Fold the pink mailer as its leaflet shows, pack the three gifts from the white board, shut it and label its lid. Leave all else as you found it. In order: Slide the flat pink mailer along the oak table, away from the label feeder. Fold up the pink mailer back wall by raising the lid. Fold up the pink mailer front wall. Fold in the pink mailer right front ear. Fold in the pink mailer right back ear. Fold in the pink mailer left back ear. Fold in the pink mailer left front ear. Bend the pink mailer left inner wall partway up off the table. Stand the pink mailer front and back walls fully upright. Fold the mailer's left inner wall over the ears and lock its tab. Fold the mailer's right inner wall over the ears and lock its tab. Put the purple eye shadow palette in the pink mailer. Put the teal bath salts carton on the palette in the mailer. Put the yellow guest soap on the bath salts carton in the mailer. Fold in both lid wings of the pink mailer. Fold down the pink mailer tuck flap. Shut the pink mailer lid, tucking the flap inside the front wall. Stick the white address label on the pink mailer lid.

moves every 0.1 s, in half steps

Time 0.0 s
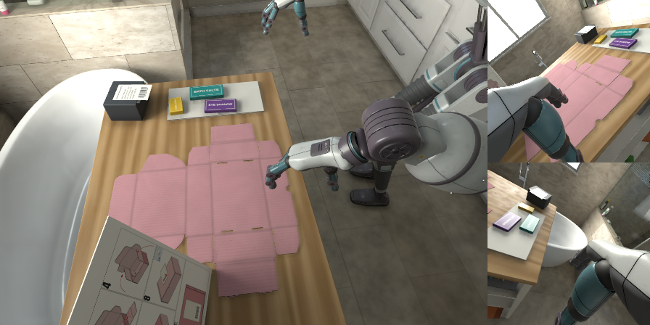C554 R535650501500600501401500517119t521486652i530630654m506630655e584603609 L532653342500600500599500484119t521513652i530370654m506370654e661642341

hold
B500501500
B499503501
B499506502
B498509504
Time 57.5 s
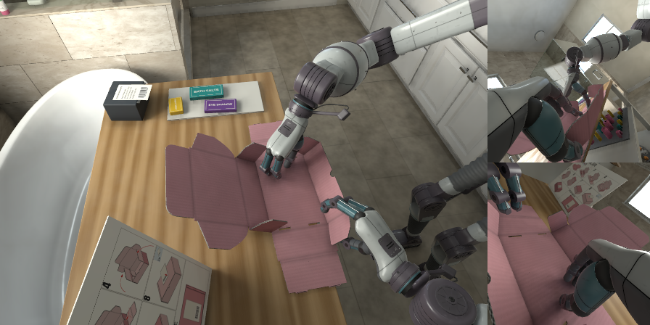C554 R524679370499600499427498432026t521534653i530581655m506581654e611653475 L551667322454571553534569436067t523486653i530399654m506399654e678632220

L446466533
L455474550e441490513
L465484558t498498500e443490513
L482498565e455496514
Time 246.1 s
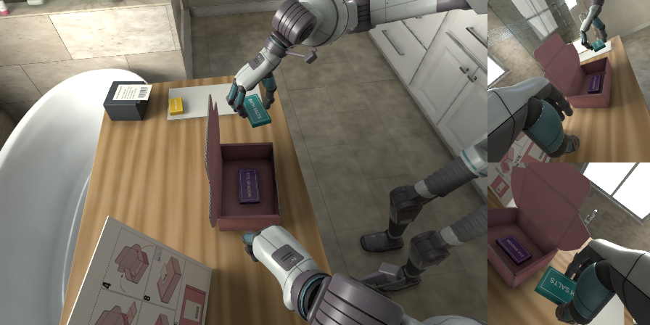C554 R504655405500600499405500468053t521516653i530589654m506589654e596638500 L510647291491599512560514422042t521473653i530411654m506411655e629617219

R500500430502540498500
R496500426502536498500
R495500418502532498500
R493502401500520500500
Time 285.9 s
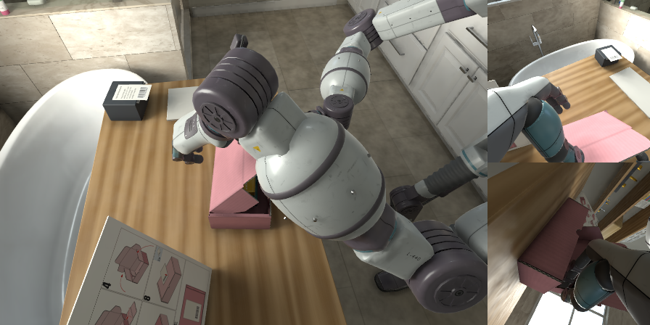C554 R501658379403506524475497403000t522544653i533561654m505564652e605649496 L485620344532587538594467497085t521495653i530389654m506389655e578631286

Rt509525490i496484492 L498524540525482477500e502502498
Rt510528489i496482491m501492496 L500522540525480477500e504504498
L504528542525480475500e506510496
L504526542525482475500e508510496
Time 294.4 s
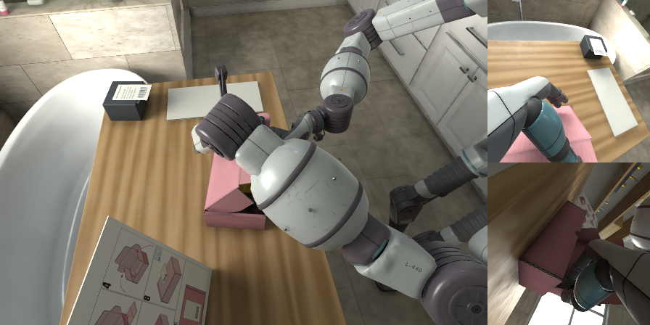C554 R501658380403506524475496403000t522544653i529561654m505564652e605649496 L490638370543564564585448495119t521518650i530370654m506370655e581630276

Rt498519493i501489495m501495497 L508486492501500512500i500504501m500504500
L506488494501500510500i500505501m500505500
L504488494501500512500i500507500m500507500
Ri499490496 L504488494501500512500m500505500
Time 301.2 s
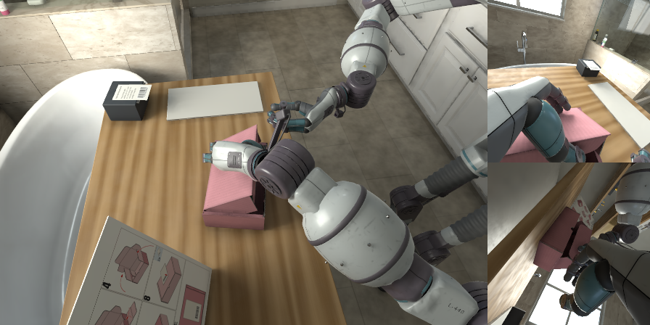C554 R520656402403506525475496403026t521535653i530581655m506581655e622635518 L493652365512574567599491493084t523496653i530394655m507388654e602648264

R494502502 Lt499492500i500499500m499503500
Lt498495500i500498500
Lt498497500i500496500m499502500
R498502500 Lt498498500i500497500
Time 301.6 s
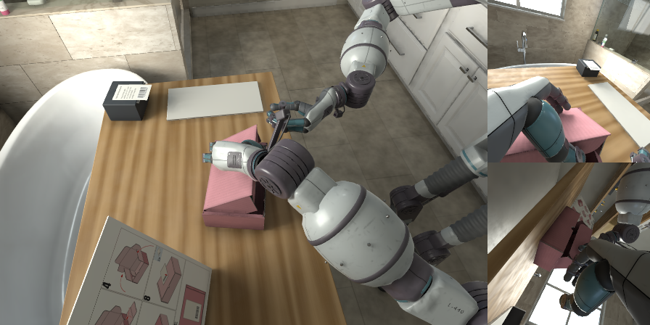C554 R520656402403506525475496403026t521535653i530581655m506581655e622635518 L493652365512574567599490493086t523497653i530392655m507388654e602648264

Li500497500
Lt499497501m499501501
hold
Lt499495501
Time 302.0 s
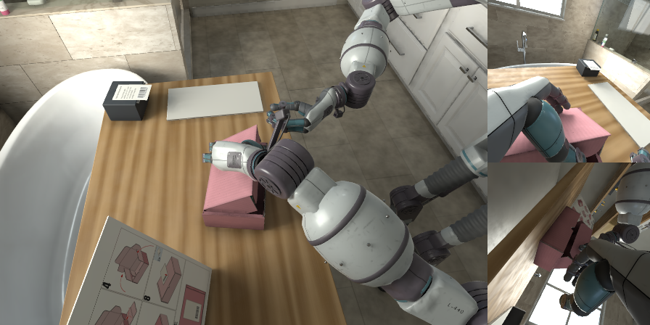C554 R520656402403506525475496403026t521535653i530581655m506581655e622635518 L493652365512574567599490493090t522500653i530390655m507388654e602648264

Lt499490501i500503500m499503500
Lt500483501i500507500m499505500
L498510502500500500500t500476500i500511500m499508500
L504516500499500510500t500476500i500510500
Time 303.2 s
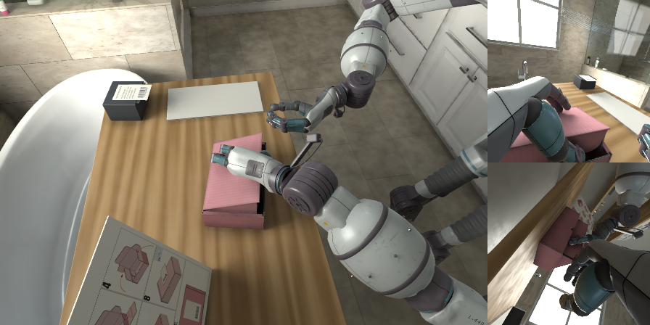C554 R520656402403506525475496403026t521535653i530581655m506581655e622635518 L496658365489573568597521493084t523494654i530392655m507387654e617658261

Lm498504500
Lt499496500i500501500m498505500
Lt499493500i500502500
Lm498506500
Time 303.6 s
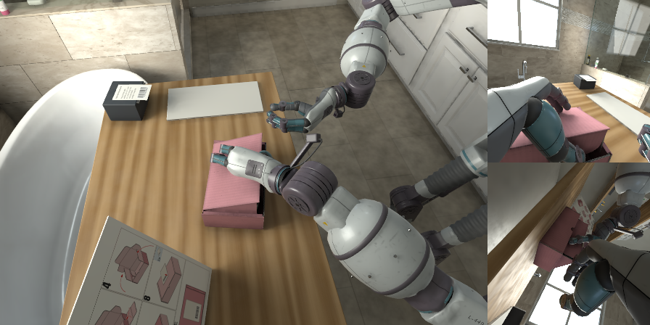C554 R520656402403506525475496403026t521535653i530581655m506581655e622635518 L496658365489573568597521492084t523495654i530393655m507386654e616658261

L500512500500500494500t499495500i500500499m498505500
L502512500501500490500t499499500i500497500m498503500
L504512500499500486500t499505500i500492500m498499501
L504512500499500486500t499502500i500496500m498503501
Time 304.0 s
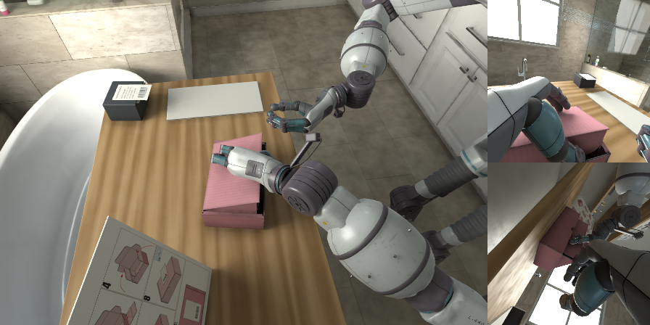C554 R520656402403506525475496403026t521535653i530581655m506581655e622635518 L497658365492573568598518493090t522496654i530388655m508384654e616658261

L504512500499500486500t499505500i500495500m497501501
L504514500499502484500t499503500i500497500
L504514500497502484500t499506500i500493500m496499501
L504516502497500484500t500508500i500492500m496497501
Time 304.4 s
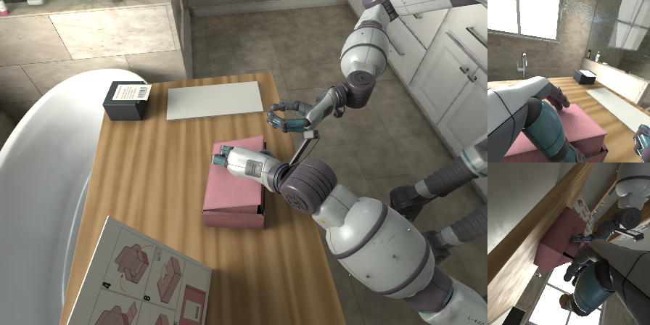C554 R520656402403506525475496403026t521535653i530581655m506581655e622635518 L498658365496574568599512492102t521503653i530383655m508380654e615656261

L504514502t500505500m495497501
L502510502501500490500
Lt500499500m495498500
Lt500499500
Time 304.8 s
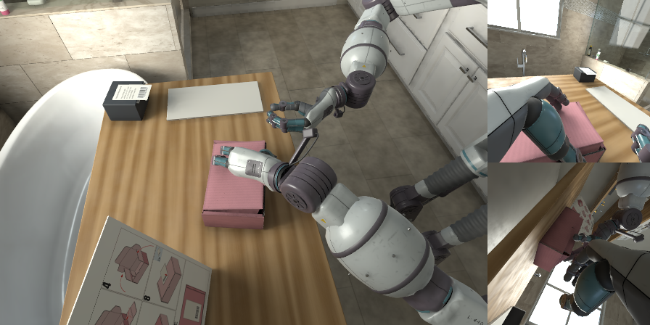C554 R520656402403506525475496403026t521535653i530581655m506581655e622635518 L499658365498573568599510492108t521507653i530378655m506377654e614656261

Lm496499500
R488500507494502500500t500501500i500499500m500499500 L498502498
R463496524480506497500 L502478496
R440494541468508492500 L512460493
R429492548462510492500 L535454488m500501500
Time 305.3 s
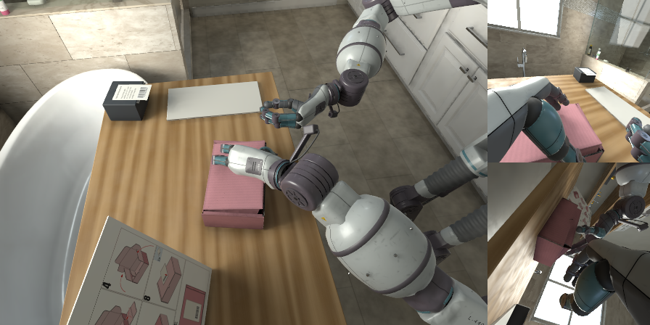C554 R513655406404512527472486405024t521536653i530580655m506580654e623635518 L500654364499574568599508492109t521506653i530378655m502376655e613655260

R429492550462510492500e498498500 L553468481m503501500e524490461
R431492546462510492500e494502498 L563476477
R429490546462512492500e492504496 L559484477
R427496544460512492500e493512488 L555508483
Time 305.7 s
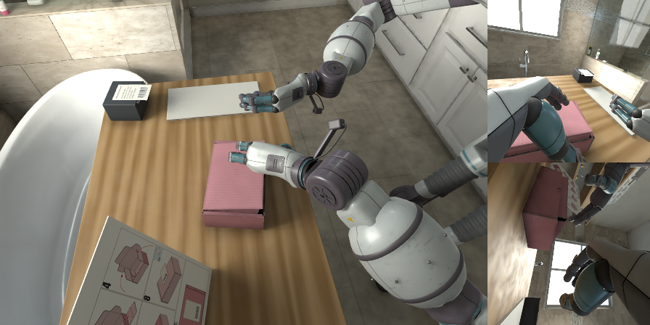C554 R499654416408525529463464414024t521536653i530580655m506580654e622635518 L511648360499574568599508493108t521506653i530378655m505377655e620654252

R423496544460512492500 L545526488
R422500542462510492500 L530536496
R422502538462510492500 L516532499
R420504536462512492500 L508530500
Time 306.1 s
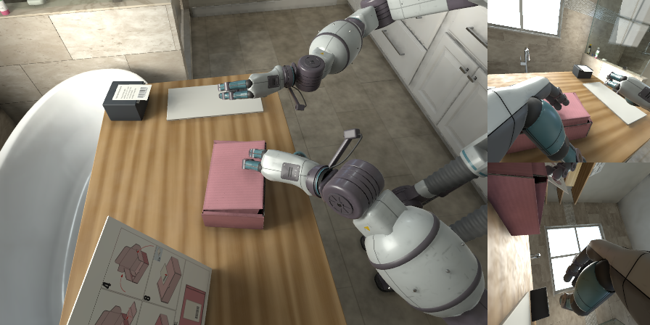C554 R484655425412538527454445430024t521536653i530580655m506580654e620639514 L518654359500574568599508492108t521506653i530378655m505377655e627656249

R420504532460512492500e476528465 L506532500
R418506528462512492500e470528462 L504534500
R418508526462510492500e468528458 L502530500m500501500
R417514523462510492500e467532452 L502520500m500502500
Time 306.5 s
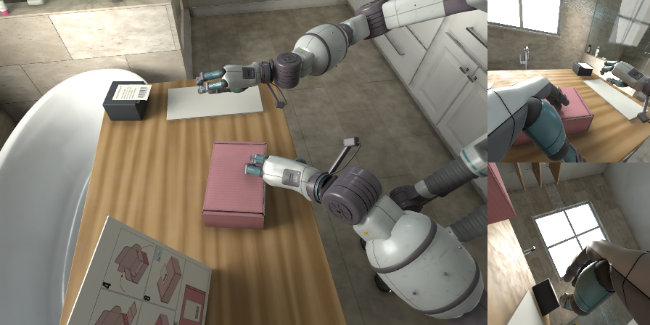C554 R467657430417551522446432451024t521536653i530580655m506580654e614645507 L519660359500574568599508492109t521506653i530378655m506376654e630658249

R417508521462510494500e463528450 L500502500
R417512521462512492500e459526448 L500486500
R417512521462512492500e457522446 L494476496496506500500t500498500i500502500m499504501
R417512521462512492500e455518443 L485478487490518505500t500495500i500505500m500506500
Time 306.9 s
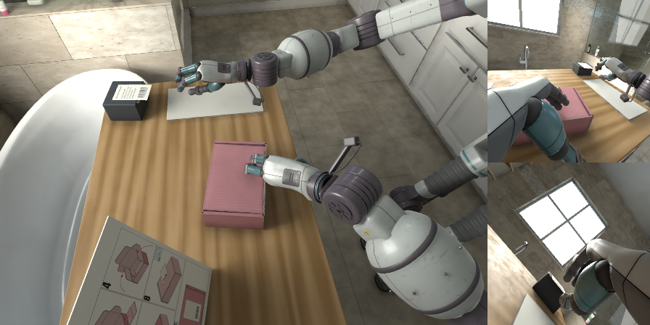C554 R450659434421560514439425475024t521536653i530580655m506580654e606650497 L519658359500574567599508491107t521506653i530378655m506378654e628656249

R417514521462512492500e453514443 L475488479485528509500t500491500i500508500m500508500
R417514521462510492500e451510441 L469494474483534509500t500490500i500510500m500510500
R427512518466510494500e457506450 L469494474483536509500t500490500i500510500m500511500
R459506510480506497500e474502470 L469492474483536509500t500490500i500510500m500511500
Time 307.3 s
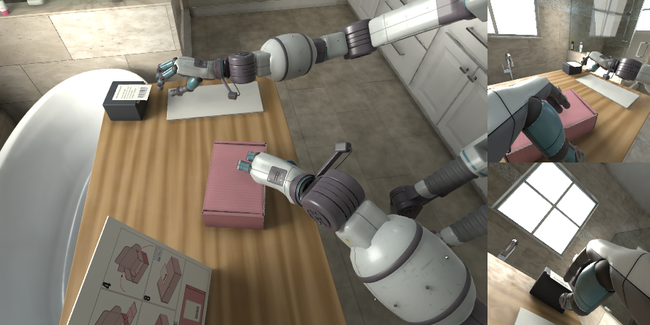C554 R434661438425567503433425499024t521536653i530580655m506580654e596651486 L513656354509581557594512469085t522495654i530389655m506389655e619647245

L471496476483536509500t500490500i500510500m500511500
L469488476483536511500t500491500i500511500m500511500
L471490478481536511500t500491500i500511500m500511500
L471494476481534511500t500491500i500511500m500511500
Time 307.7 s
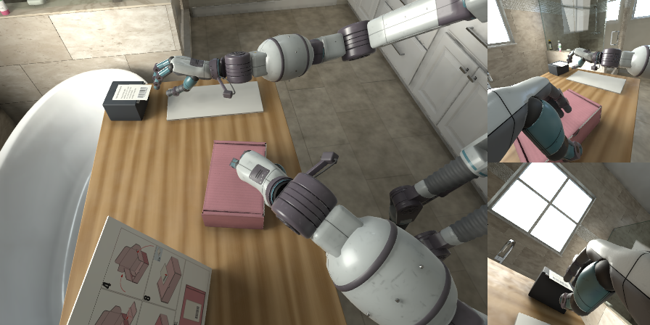C554 R433662439426567502433426502024t521536653i530580655m506580654e596651485 L508655348516589544582513445061t522484654i530402655m506403655e610639246

R498502498 L469494476481534511500t500491500i500511500m500511500
L469492476483534509500t500491500i500511500m500507500
L469490480483536509500t500490500i500506500m500505500
L469490478481534509500t500499499i500503499
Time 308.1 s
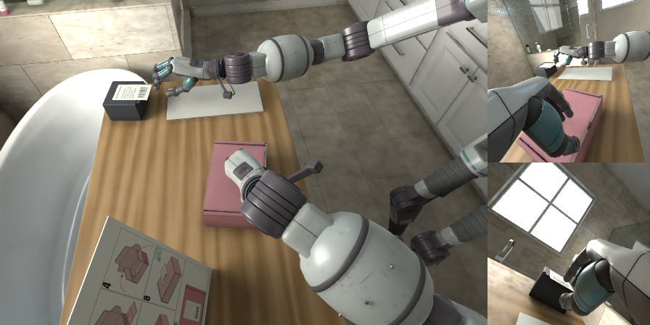C554 R433662438426567502433426502024t521536653i530580655m506580654e595652484 L502654343518594529565511425038t521473654i530415655m506413655e601633249

L469492480481534511500t501491498i500508498m500506499
L469492480481534511500t500499500i500502500m500502500
L469492480481536511500t500497500
L469490480481536511500t500498500i500501500m500501500
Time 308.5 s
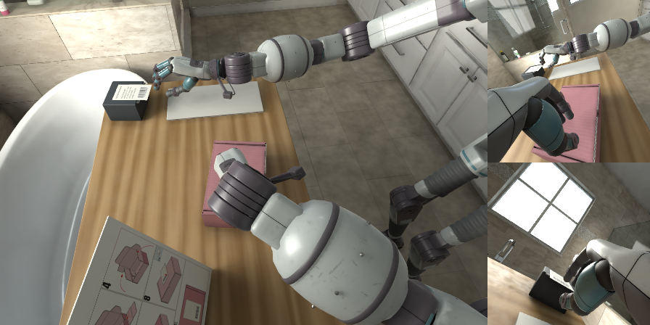C554 R433662438426567502433426502024t521536653i530580655m506580654e595652484 L496652338516598513545505411031t522469653i530418654m506417654e591626255

L471492480481534511500t501487497i500508498m500505499
L471492482481534509500t500499500i500499500m499500500
L471490480481534509500m500498500
L471490482481536511500t499506502
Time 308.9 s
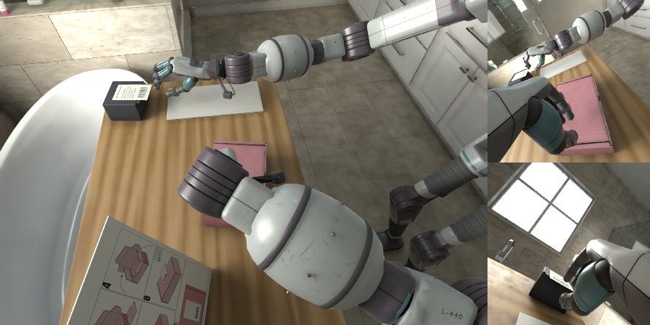C554 R433662438426567502433426502024t521536653i530580655m506580654e595652484 L490651334510599497521495402025t522465652i530419654m506418654e583618260

L471492482481536511500
L471490482481534511500i500499500
L475492485483528509500
L486494491490516505500
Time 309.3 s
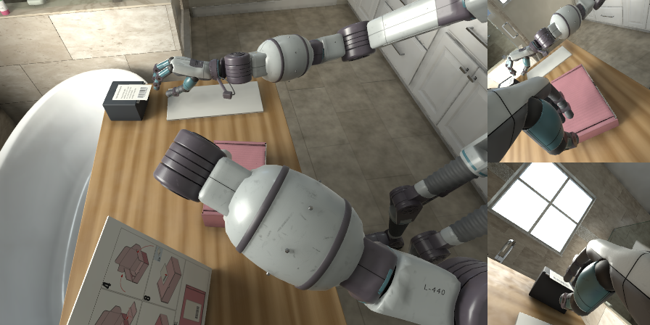C554 R433662438426567502433426502024t521536653i530580655m506580654e595652484 L484649330500599484499484401030t521468653i530417654m506416654e577611266

L496500498496506502500
hold
L500500500
hold
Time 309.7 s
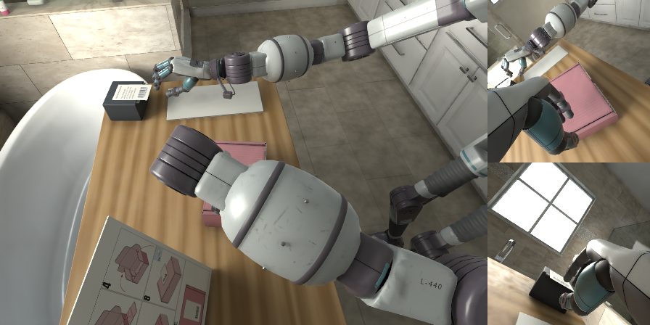C554 R433662438426567502433426502024t521536653i530580655m506580654e595652484 L483649329499598483497483402030t521468654i530417654m506416654e576610266

hold
R500500502
R502498502 L500500502
hold
hold
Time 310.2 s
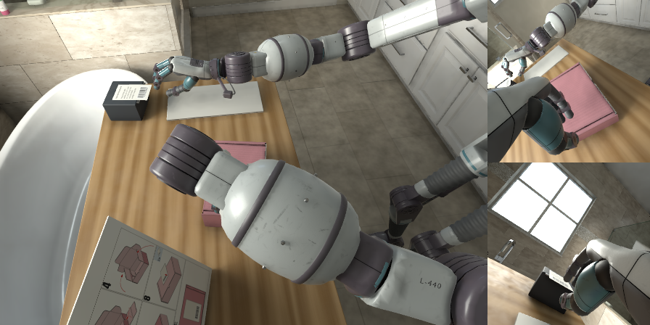C554 R433662439426567502433426502024t521536653i530580655m506580654e596651485 L483649330499598483497483402030t521468654i530417654m506416654e576610267

hold
R482504499
R466508496
R456510494
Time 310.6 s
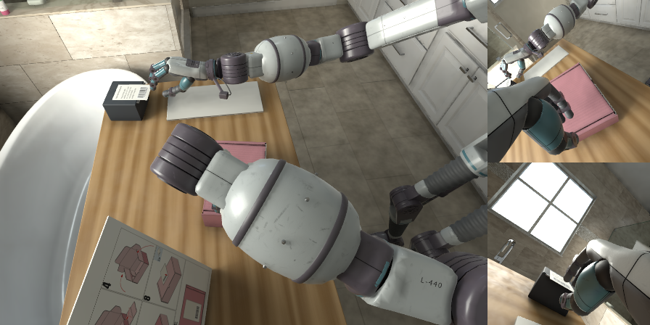C554 R429663438426567502433426502024t521536653i530580655m506580654e593651482 L483649330499598483497483402030t521468654i530417654m506416654e576610267

R458510496
R460504498
R462500500
R464500500
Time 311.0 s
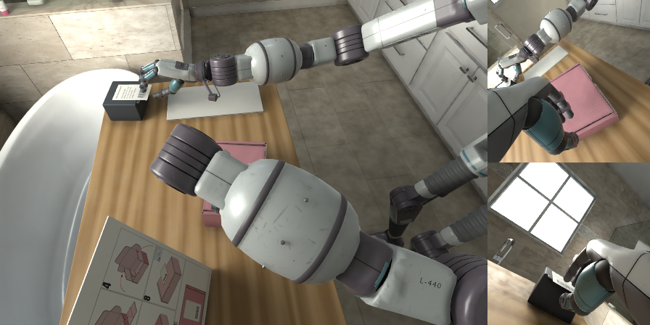C554 R420664438426567502433426502024t521536653i530580655m506580654e587650476 L483649330499598483497483402030t521468654i530417654m506416654e576610267

R466500502
R478500501
hold
hold
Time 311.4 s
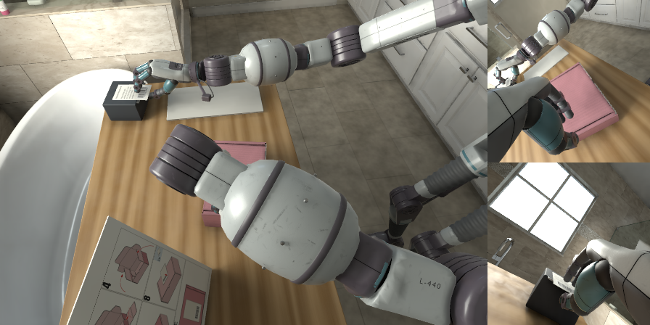C554 R417664438426567502433426502024t521536653i530580655m506580654e584649473 L483649330499598483497483402030t521468654i530417654m506416654e576610267

Rt500502500i500498500m500498500 L502498500
Rt500505500i500494500m500495500
hold
Rt500505500i500494500m500495500
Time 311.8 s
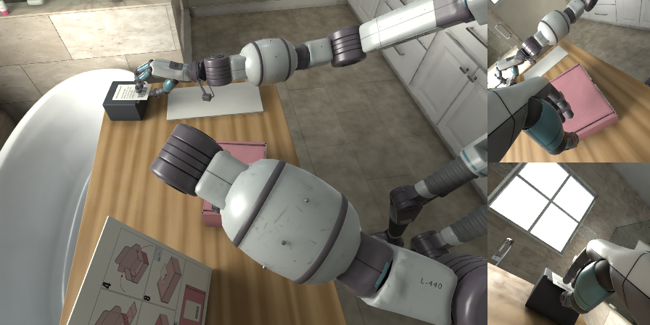C554 R417664438426567502433426502015t521540653i530575655m506576655e584649473 L483649330499598483497483402030t521468654i530417654m506416654e576610267

Rt500504500i500494500m500495500
Rt500504500i500494500m500495500
Rt500504500i500494500m500495500
Rt500505500i500494500m500495500
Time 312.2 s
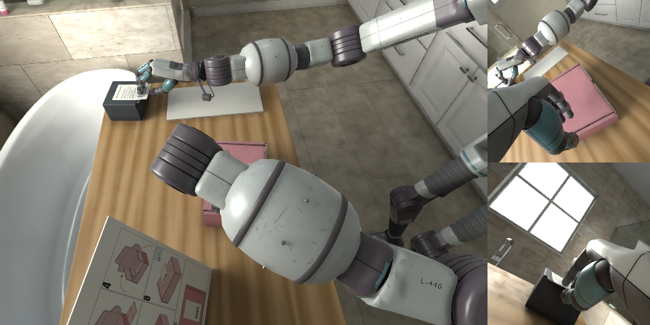C554 R417663438426567502433426502006t522544653i530570655m506571655e584649473 L483649330499598483497483402030t521468654i530417654m506416654e576610267

Rt500501500i500497499m500499500
Rt500506498i500494498m500498499
Rt501512495i499490495m500496497
Rt502517494i499487495m500494497
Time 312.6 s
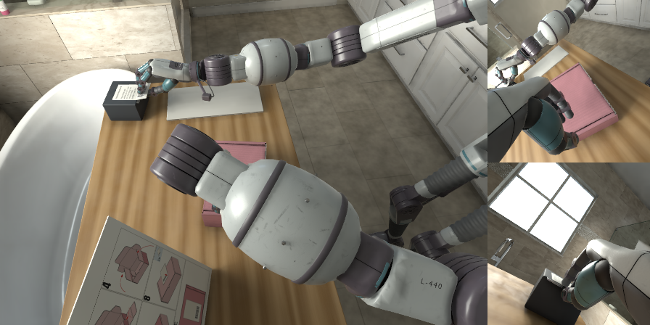C554 R417663438425567502433425502000t522548652i530568655m506570655e584649473 L483649329499598483497483402030t521468654i530417654m506416654e576610267

Rm500494497
Rt502512496i500486495m500493497
hold
hold
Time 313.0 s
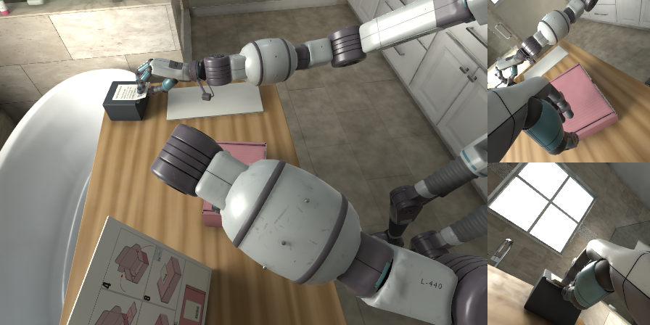C554 R417663438425566502434425502000t522550652i531568655m505569654e584649472 L483649329499598483497483402030t521468654i530417654m506416654e576610267

R506492498t501511496
R512476499
R518462497m501494497e504478538
R524450497
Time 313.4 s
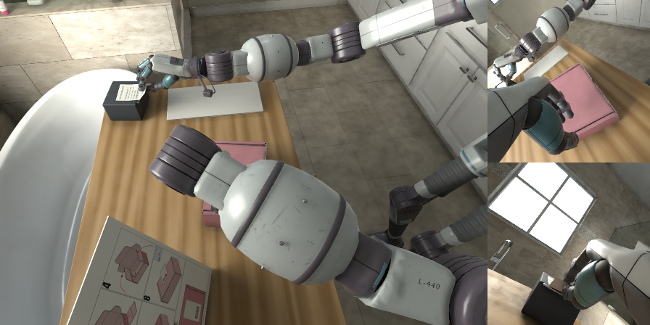C554 R419658438426567502433426502000t522550651i531565654m506568654e584647476 L483649330499598483497483402030t521468654i530417654m506416654e576610267

R530442500
R538436498
R544434498
R542436498
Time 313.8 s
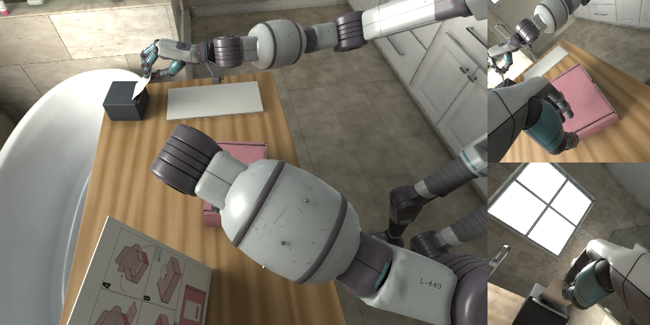C554 R427645438426567502433426502000t522550651i531565654m506567654e587643485 L483649330499598483497483402030t521468654i530417654m506416654e576610267

R528458500
R512482499
hold
hold
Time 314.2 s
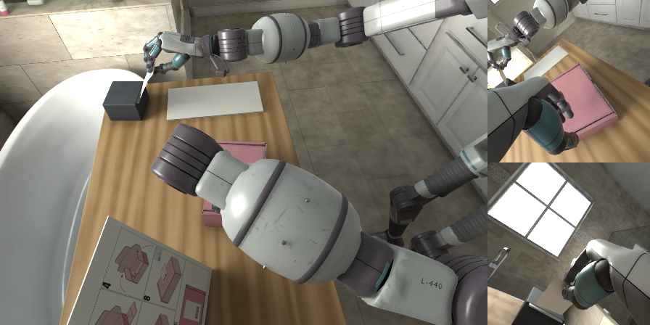C554 R429642437426567502433426502000t522550651i531565654m506567654e589641489 L483649330499598483497483402030t521468654i530417654m506416654e576610267

hold
R539496476e519506513
R581494450e537518520
R608494434e547528521
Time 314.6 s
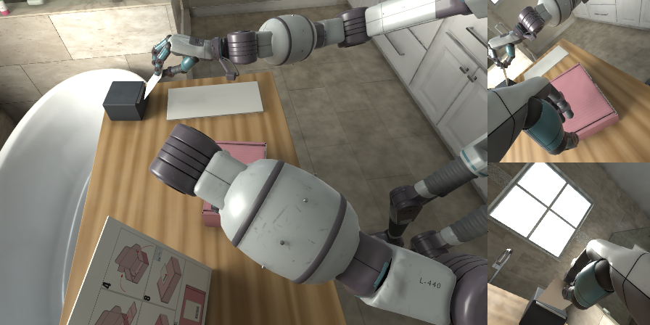C554 R439641431426567502433426502000t522550651i531565654m506567654e592643491 L483649330499598483497483402030t521468654i530417654m506416654e576610267

R608494432500502500500e543530512
R606494434
R604496434
R604496434502502498500e534528498
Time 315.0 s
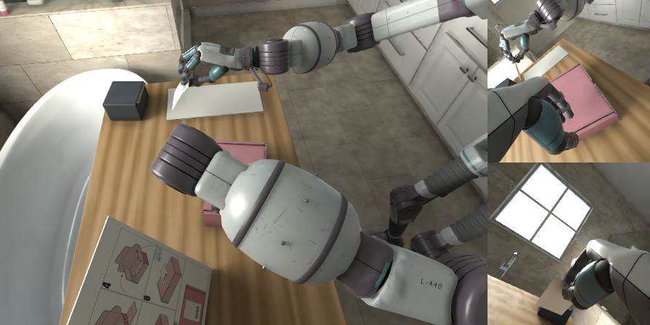C554 R460640418426567502433426503000t522550651i531565654m506567654e601649493 L483649329499598483497483402030t521468654i530417654m506416654e576610267

R604496434e528528494
R604492434e527528489
R606498432500502500500e527534483
R602494428e520536473
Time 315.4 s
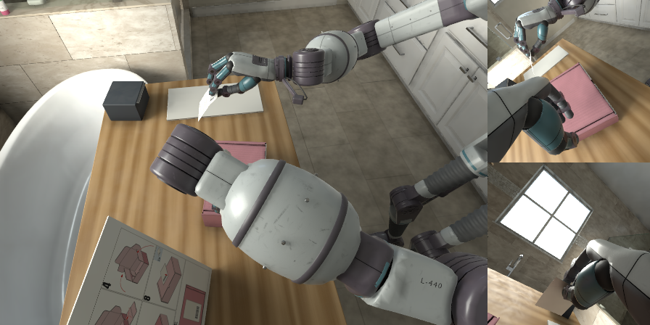C554 R482638405425567504434425503000t522550651i531565654m506567653e607655491 L483649330499598483497483402030t521468654i530417654m506416654e576610267

R594498423e512538461 Le498494496
R577502408500502498500e499544438
R554504395e485546413
R527508381e470544392
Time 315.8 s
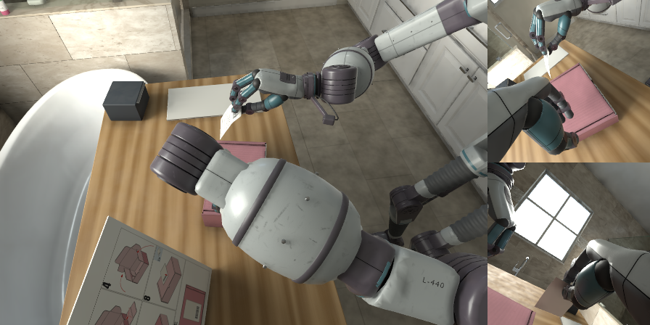C554 R496638387426567504433426504000t522550651i531565654m506567654e607663480 L483648330499598483497482402030t521468654i530417654m506416654e576609266

R503514376e462538384
R489514375500502500500e459528380
R486514385e464520388
R492508425
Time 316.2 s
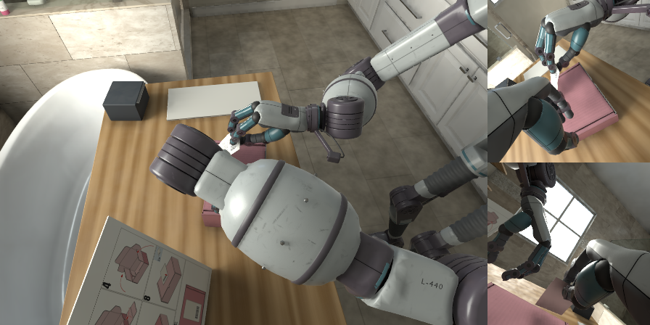C554 R494641363426567505433426505000t522550651i531565654m506567654e600669457 L483649329499598483497483402030t521468654i530417654m506416654e576609266

R498502470
R500500500500500500500
hold
hold
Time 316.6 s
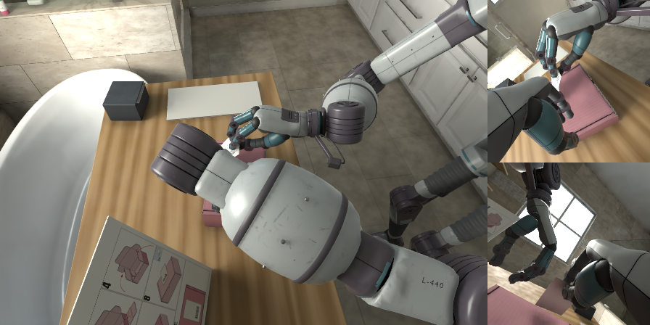C554 R494641362426567506433426505000t522550651i531565654m506567654e599670453 L483649330499598483497483402030t521468654i530417654m506416654e576609266

hold
R500500498
R500500498
Rt501510497m500495497
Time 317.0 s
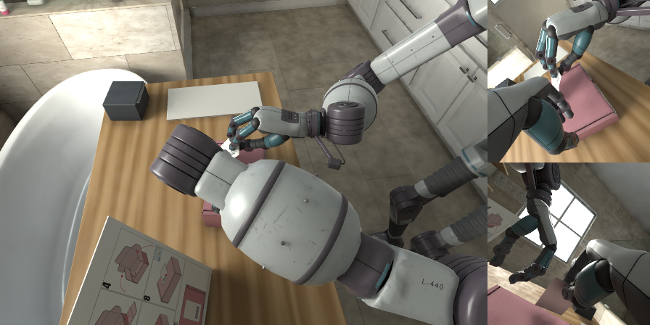C554 R494641361426567506433426505000t522550651i531565654m506567653e599670453 L483649329499598483497483402030t521468654i530417654m506416654e576610266

hold
hold
R500506494
R503512490500502500500
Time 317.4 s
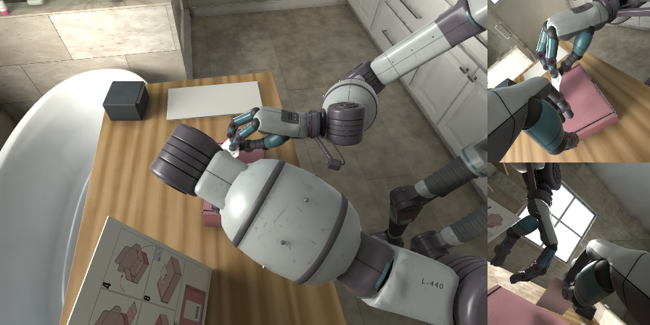C554 R494642361426567506433426505000t522550652i531565654m506567653e599670453 L483649330499598483497483402030t521468654i530417654m506416654e576609266

R503516486500504500500
R505518488500504500500
R513524491500502504500
R524532495501502510500e526512509 L500500506
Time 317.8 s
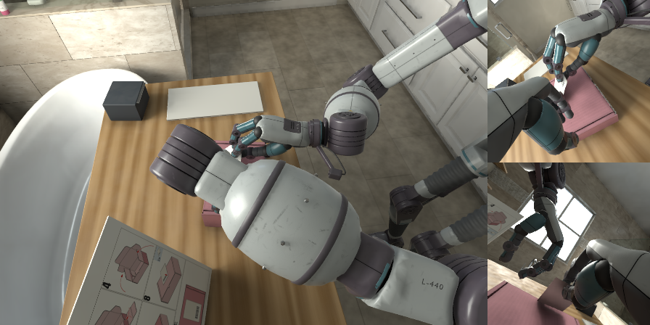C554 R496646358425566507435425506000t522550652i531565654m506567653e601672450 L483649329499598483497483402030t521468654i530417654m506416654e576609266

R528536498501500514500 L502498538
R528536498501500514500 L502496576
R524540499501500512500 L502498600
R520540501501500512500 L503504598
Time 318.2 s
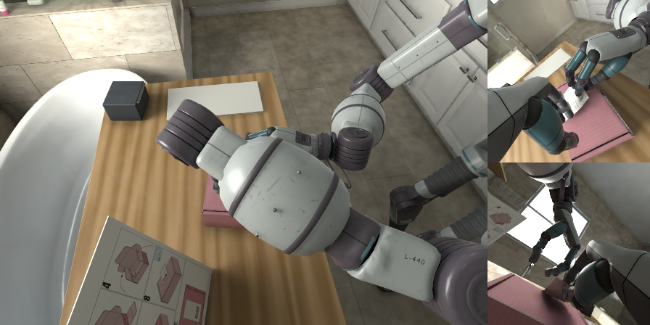C554 R501653358419558508442419506000t522550652i531565654m506567653e608675453 L483648344499598483497482402030t521468654i530417654m506416654e573610273

R512528501502500508500 L502528580
L503554558
L502556530
L501540510e504514504
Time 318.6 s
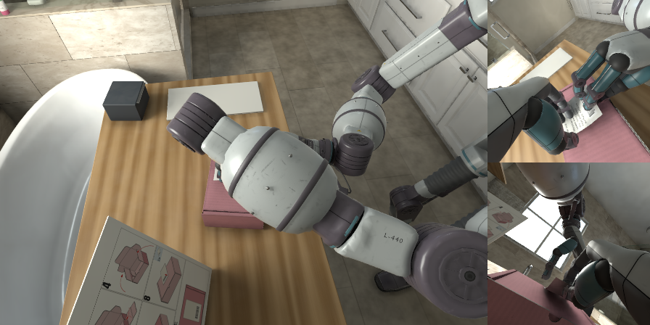C554 R502655358418556508444417505000t522550652i531565654m506567653e611676454 L484657355500598482497482402030t521468654i530417654m506416654e572614280

L498524498
L500520498
L502514500
Ri498488495m501495498
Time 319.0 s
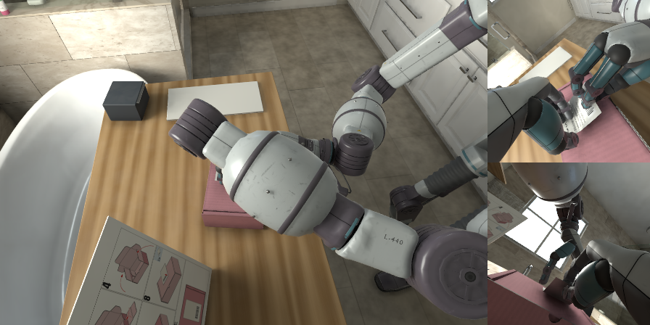C554 R502655358418556508444417505000t522550652i531565654m506567653e610676454 L484659355499599483497483401029t521468654i530419654m506417654e572615280

L500512498
Li500497501
Li500496502
Rt500506498i500494498m500498499 Lm499499501
